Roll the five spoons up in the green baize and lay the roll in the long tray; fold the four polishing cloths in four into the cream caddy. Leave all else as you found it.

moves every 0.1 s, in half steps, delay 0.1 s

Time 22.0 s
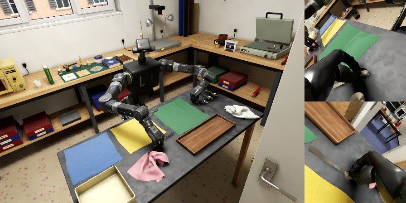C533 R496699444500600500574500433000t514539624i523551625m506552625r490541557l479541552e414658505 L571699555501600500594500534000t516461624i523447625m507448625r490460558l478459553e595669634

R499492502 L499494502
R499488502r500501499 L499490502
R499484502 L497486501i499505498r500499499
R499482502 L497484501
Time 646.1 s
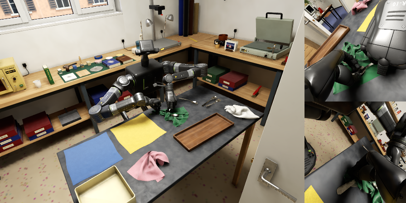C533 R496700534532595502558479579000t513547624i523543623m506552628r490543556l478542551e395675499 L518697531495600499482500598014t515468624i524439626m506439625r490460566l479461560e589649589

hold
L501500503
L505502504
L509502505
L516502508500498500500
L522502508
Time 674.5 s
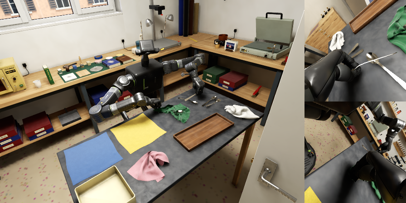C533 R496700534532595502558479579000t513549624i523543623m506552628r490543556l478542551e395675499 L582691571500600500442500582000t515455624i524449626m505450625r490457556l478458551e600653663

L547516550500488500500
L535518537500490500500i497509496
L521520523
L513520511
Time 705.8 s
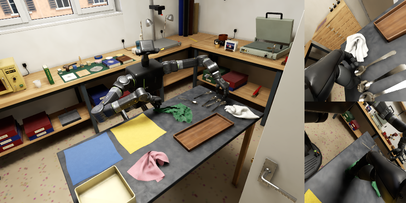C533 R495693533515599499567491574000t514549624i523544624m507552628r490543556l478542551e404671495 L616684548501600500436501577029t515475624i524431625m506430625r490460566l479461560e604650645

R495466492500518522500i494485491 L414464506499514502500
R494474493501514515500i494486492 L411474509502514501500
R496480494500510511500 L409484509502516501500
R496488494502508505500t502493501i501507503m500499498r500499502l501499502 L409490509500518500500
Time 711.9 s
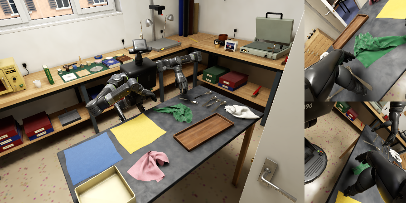C533 R479685540500600500582500558088t515497625i521598626m504601625r488601622l472600605e392665504 L542677565500600500471500596087t515503625i521402626m504399625r487398622l473406607e589641645

R516500502500524500500t500510499i500490499m500488500r500488500l500495502 L500506483500490500500t500489500i500511500m500512500r500511500l500512501
R521500501500530500500t499512500i500489500m500488500r500488500l500493503 L500508477500486500500t500487500i500512500m500512500r500511500l500510500
R523498502500534500500t500515500i500488500m500488500r500488500l500488503 L502508473498484499500t500488500i500511500m500512500r500511500l500509499
R525498503499536497500t500514500i500487500m500488500r500488500l500484502 L502510471498484499500t500489500i500511500m500512500r500511500l500505500
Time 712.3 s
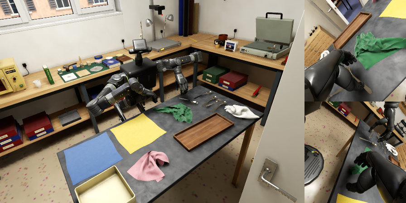C533 R482685540499600500589500546063t515509624i521586625m504588625r488588622l472594607e393665504 L542679561500600501465500594062t515490624i521415626m504413625r488411622l473419609e589641641

R526498504499538497500t500510500i500488500m500488500r500488500 L502510471500484500500t500491500i500512500m500512500r500512500l500504500
R526500504500538500500t500497500i500496500m500495500r500494500l500493499 L502510473500484500500t500499500i500504500m500505500r500508500l500499500
R527500502500536500500t501507498i500496499m500498499r500494500l500494500 L502510473500484500500t501495499i500504499r500508500l500503500
R525500501500534500500t500499500i500498500m500498500r500498500l500499500 L502512473498484499500t500501500i500503500m500502500r500502500l500502500
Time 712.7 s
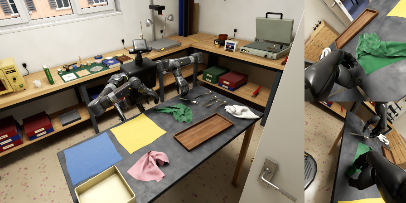C533 R487685540500600500598500519038t515520624i521573625m504574625r488574622l472577609e399663502 L543681555500600500454500589038t515480624i521427626m504426625r488425622l473425609e587641632

R523502502498532499500t500503500i500496500m500495500r500496500l500496500 L501512475498486499500t500497500m500505500r500504500l500504500
R518504503499528497500t499500501m500496501 L499512480498488499500t500498500l500502500
R516508504501524498500t500506500i500497500m500499500 L499514485500490500500t500491498i500504499m500502499
R512510502500518500500t502521494i500489497m500496498 L500518489t500499500i500501500m500501500
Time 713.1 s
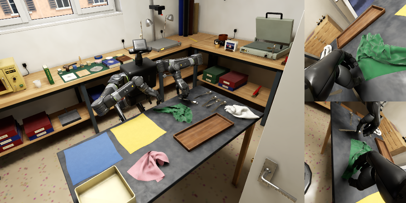C533 R492686540500600500600500498032t515523624i521570625m504570625r488570622l472573609e404662501 L543684550500600500446500584032t515477624i521430625m504430625r488430622l473428609e586641626

R510514502500512500500t500504499i500498499m500498499 L498522493500496500500t500496500i500503500m500502500
R508514501500510500500t500495501i500502501m500499501 L498522495500496500500t501490498i500506499m500504500
R506516502500510500500t499488503 L497520497500496500500t500501501i500499500m500500501
R506514502500508500500m500501501 L499518497500496500500m500499500e498502493
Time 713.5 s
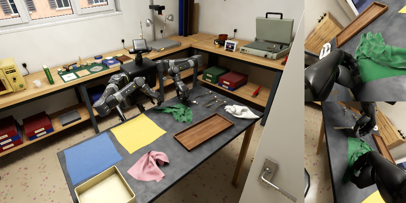C533 R494689540500600501600500490021t516532623i521566624m504569624r488570622l472572609e406663500 L543688548500600500443500582024t515472624i521434625m504432625r488430622l473428609e586643624

R504512501498508499500e506500500 L499516497498496499500
R504506501 L499510497
R501502503500504500500 L497508501
R501502503
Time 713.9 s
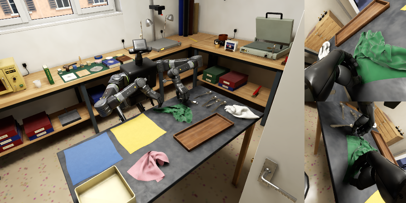C533 R495692540501600500599499485030t515525624i521569626m504569626r488570622l472572609e408664500 L543692547500600500441500581029t515475625i521431625m504431625r488430622l473428609e586644623

hold
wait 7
R497498501
hold
hold
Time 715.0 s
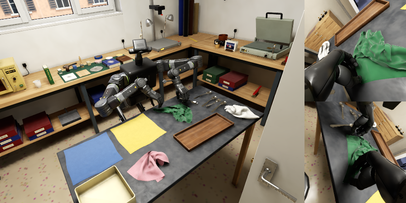C533 R495692540500600500599500484030t515525624i521569626m504569626r488570622l472572609e408664500 L543692547500600500441500581029t515475625i521431625m504431625r488430622l473428609e586644623

hold
R499500502 L500500500
R499502502 L500504500
R499508502 L500510500
R499514502 L501514503
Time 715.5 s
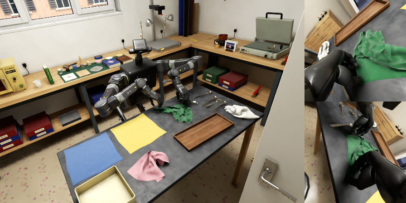C533 R495693540500600500599500484030t515525624i521569626m504569626r488570622l472572609e407664500 L543693547500600500441500581029t515475625i521431625m504431625r488430622l473428609e586645623

R499518502 L501518503
R499520502 L502520501
R497520501 L502520501
R497518501 L502518501
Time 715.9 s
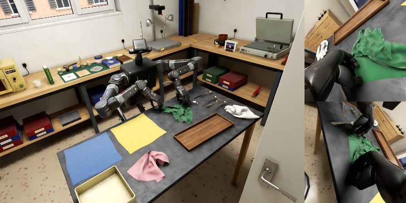C533 R495696540500600501599500484030t515525624i521569626m504569626r488570622l472572609e407666501 L543697547500600500441500581029t515475625i521431625m504431625r488430622l473428609e586646623

R499512502 L502512501
R499506502 L499508502
R499502502
R499500502
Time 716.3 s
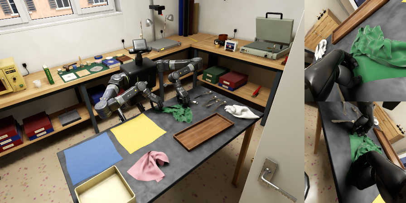C533 R495699540500600500599500484030t515525624i521569626m504569626r488570622l472572609e406668501 L544699547500600500441500581029t515475625i521431625m504431625r488430622l473428609e586648623

hold
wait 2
R499502502 L499500502
R499504502 L499502502
R499504502 L499504502
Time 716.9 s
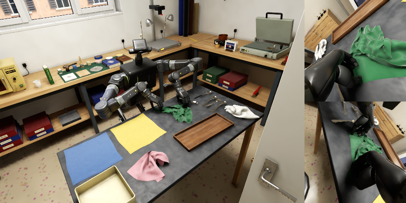C533 R495700540500600500599500484030t515525624i521569626m504569626r488570622l472572609e406668501 L544700547500600499441500581029t515475625i521431625m504431625r488430622l473428609e586648623

R499502502 L499504502
Lt500501500
hold
Ri501501500
Ri501501499
Lt500501500
L499502502
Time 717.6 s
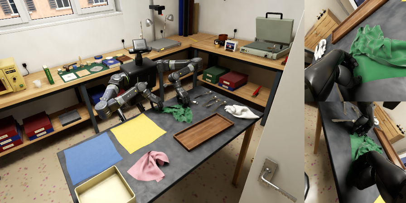C533 R495700540500600500599500484030t515525624i521569625m504569625r488570622l472572609e406669501 L544700547500600499441500581029t515475624i521431625m504431625r488430622l473428609e586649623

R499502502
Ri500500501
Lt500501500
R497502501
Li500499500
hold
Ri499500500
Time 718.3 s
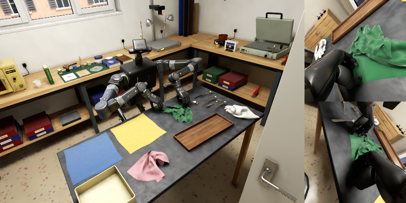C533 R495700540501600500599499484030t515525624i521569625m504569625r488570622l472572609e406669501 L544700547500600499441501581030t515475624i521431625m504431625r488430622l473428609e586649623

L499502502t501502500
Rt500505500i500495500m500495500r500495500l500495500 Lt500496500i500504500m500504500r500506500l500505500
L499504502
R499504502499500502500i500495500m500495500r500495500l500495500 Li500504500m500504500r500506500l500505500
Rt500504500i500495500m500495500r500495500l500495500 Lt500496500i500504500m500505500r500506500l500505500
R499502502t500504500i500495500m500495500r500495500l500495500 Lt500496500i500504500r500506500l500505500
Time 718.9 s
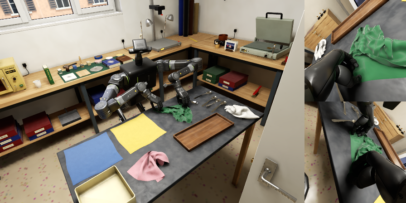C533 R495700540501600500599499484020t515529624i521565625m504564625r488565622l472567609e406669501 L544700547500600499441501581023t515473624i521435625m504435625r488436622l472433609e586649623

Ri500495500m500495500r500495500l501495500 L499502502t500496500i500504500m500505500r500506500l500505500
R497504501t500504500i500494500m500495500r500494500l501495500 Lt500496500i500505500m500505500r500506499l500505500
Rt500504500i500494500m500495500r500494500l500495500 Lt500495500i500505500m500505500r500506500l500505500
Rt500504500i500493500m500495500r500494500l500495500 Lt500495500i500505500m500505500r500506500l500506500
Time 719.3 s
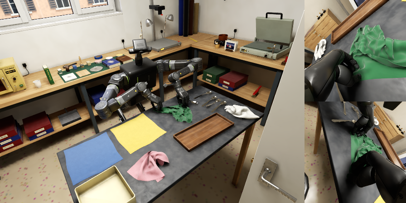C533 R495700540501600500599499484011t515533624i521560626m504558625r488558622l473561609e406669501 L544700547500600499441500581014t515469624i521440625m504441625r488444622l472440609e586649623

R496502500t500504500i500499499m500495500r500494500l500495500 L499504502t500495500i500505500m500505500r500505500l500506500
Rt500504500m500495500r500494500l500495500 Lt500494500i500505500m500505500r500506500l500506500
R497504501t500504500i500501499m500494500r500494500l500495500 Lt499494500i500505500m500505500r500505500l501506500
Rt499505500m500495500l500495500 L501502503t499494500i500506500m500505500l501505500
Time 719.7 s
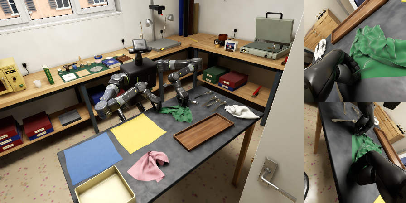C533 R495700540500600500599500484001t516539624i521558625m504551625r488550622l472554609e406669501 L544700547500600499441501581002t516464625i521446626m504447625r487451622l472448610e586649623

Rt499505500m500495500l500495500 Lt499493500i500506500m500505500
Rt500506500m500499500 L501504503t499492499i500507498m500505499
Rt500507499 Lt500489497
Rt500507499m500498499l501500500 Lt502474490i498513495m501508496
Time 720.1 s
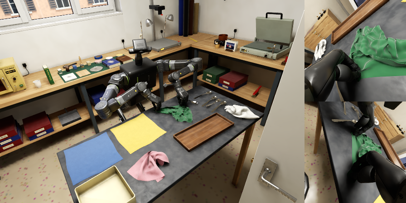C533 R495700540500600500599500484000t515540625i521558625m504550626r488548622l472549609e406669501 L544700547500600499441501581000t516463626i521449626m504450626r487453622l473451609e586649623

Rt501515494i499493498m501494498 L499504502t504462481i497519491m501511494
R499502502t503527487i499486495m501490496 Lt504459479i497521490m501512494
Rt504535480i499482492m502488494
Ri499482492
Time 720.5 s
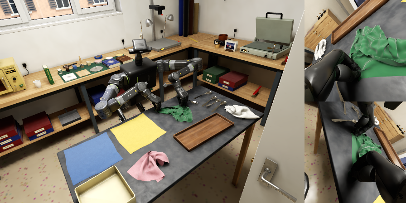C533 R495700540500600500599500484000t517549623i521556625m504547625r488547622l473549609e406669501 L544700547500600499441501581000t517461626i522448626m504453625r487453622l473451609e586649622

R497500501t503527484 L499502504
hold
R500502500 Lm499510494
L499504502
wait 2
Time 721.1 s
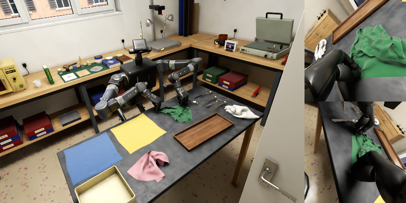C533 R495700540500600500599500484000t515553621i521558625m505540621r488547622l473549609e406669501 L544700547500600499441501581000t517461626i523448626m506453626r487453622l473451609e586649623

hold
R497504501
hold
R499502502
Rt504523486
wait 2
R498500499 L499500504
R498494499 L499496504
R497486497 L500486504
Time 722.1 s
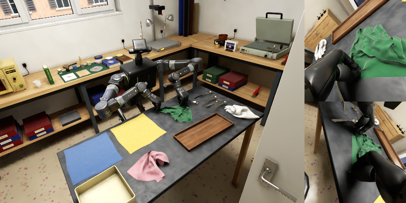C533 R495700540500600500599500484000t515553621i521558625m505540621r488547622l473549609e406669501 L544700547500600499441501581000t517461626i523448626m506452626r487453622l473451609e586649623

R497474497 L500476506
R496466494 L502468507500500500500
R496462494 L502464507
R497462492 L502464507502498501500
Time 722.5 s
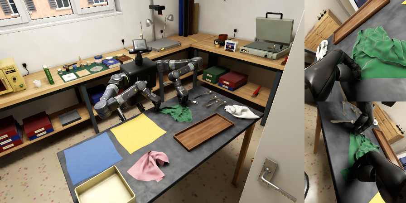C533 R494696539500600500599500484000t515553621i521559625m505539621r488547622l473549609e406667501 L544696548500600500441500581000t517461626i523448626m506453626r487453622l473451609e587647624

R497464492 L502464507
R497466492 L502466507
R498470495m500502500r500503500l500503500 L500470504
R499478497t503520488i499483493m499503501 L500478504
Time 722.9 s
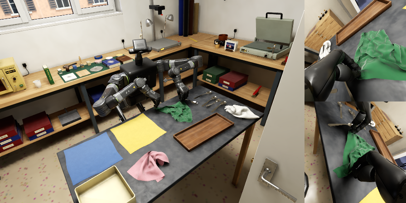C533 R494689537500600500599500484000t516553621i521559626m505539621r488547622l473550609e405662500 L544689549500600500441500581000t517461626i523448626m506453626r487453622l473451609e586643625

R498484499t502512493i500488496m499505502 L500486504
Rt501503497i500492498m499506504 L501492503
Rt500494501i501497500m499508505
Rt499492502i500498500m499508505
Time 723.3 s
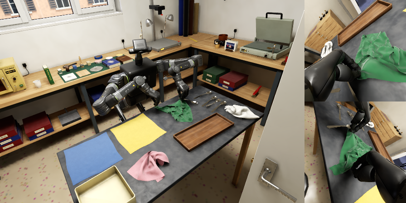C533 R494686537500600500599500484000t516553620i522559626m505541621r488550622l473552609e405662500 L545686549500600501441499581000t517461626i523448626m506453626r487453622l473451609e586643625

hold
hold
R497496497499498497500t498494501i499500500m499506502r500502500l499502500 L496490499499502497500
R490494492500494496500t498485502i500506500m499510501r500509500l499506500 L496480494497504497500
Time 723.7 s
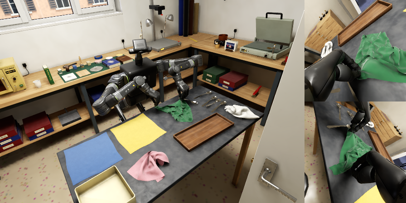C533 R494686537500600500599500484000t516548621i522559626m504546624r488550622l473552609e405662500 L545686549500600500441499581000t517461626i523448626m506453626r487453622l473451609e586643625

R481490482499490491500t498476502i501512500m498520502r500518500l498515500 L494462487493506495500
R475486476498488489500t498476502i500513500m499519501l500517500 L490448481489508494500e491470495
R468482466497484484500t500485501m501515501r500509499 L488432476486512491500e489464494
R465480463499480480500m501508500r500507500l501509500 L486422474483514489500
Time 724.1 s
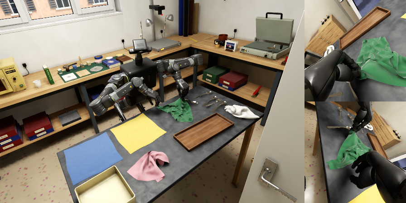C533 R491685533505600499599495490023t514528624i522568626m502563626r488565622l471565610e397662502 L544680546503600496444504583000t517461626i523448626m506453626r487453622l473451609e585640624

R462480460501480479500 L487418472483514489500
R464478459501480479500 L487418472483512489500
R468478460501482481500i500499499r500501500 L488418474481512489500
R474480462501482481500t500501500 L490418477480512490500
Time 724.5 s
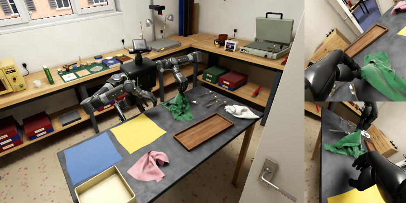C533 R484680524520598501598480505036t514521624i522572626m503571626r488572622l472574610e376663511 L541663539510598483453519586000t517461626i523448626m506453626r487453622l473451609e583632622

R480482467503484482500t501501500m501500499 L493418480478510490500e490472503
R486482469503486482500 L494416483478510490500e491470507
R490480470502488484500 L493416485478510490500
R492482471502488484500 L492414486478508492500
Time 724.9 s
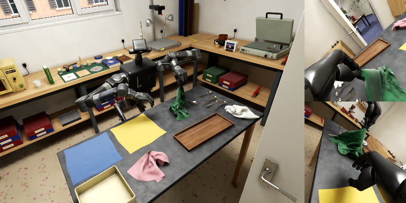C533 R480677518531595505594469514035t515522624i522571625m504571625r488572622l472574610e370663515 L540649535514594470461533586000t517461626i523448626m506453626r487453622l473451609e581628623

R493482474502488484500 L494416487476508491500
R495484474504488484500 L494416487476508491500
R495484474504488484500 L494414487476508491500e492478505
R495484473504486484500 L494414487478508492500
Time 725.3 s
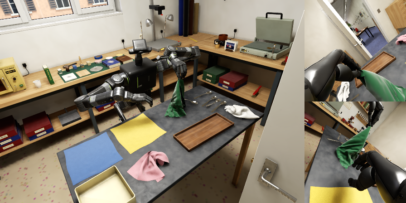C533 R479674512540591509589459520035t515522624i522571625m504571625r488572622l472574610e367664518 L539632531518588456468548582000t517461626i523448626m506452626r487453622l473451609e580624623

R493484472504488484500 L494416487478508492500
R495482473506488485500 L495418485475508493500
R496484477505488487500 L496424488477508493500
R496488482504490489500 L497434490481508495500
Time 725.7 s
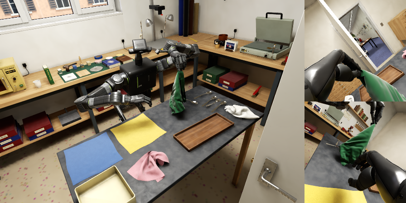C533 R478671507549586516582448526035t515522624i522571625m504571625r488572622l472574610e368665517 L537615527520579442475562575000t517461625i523448626m506452626r487453622l473451609e578620623

R497490486503494493500 L498450495486506497500
R499492491501496496500 L499468497491502496500e496492500
R499494497501498498500e503496497 Le497492503
L499494502
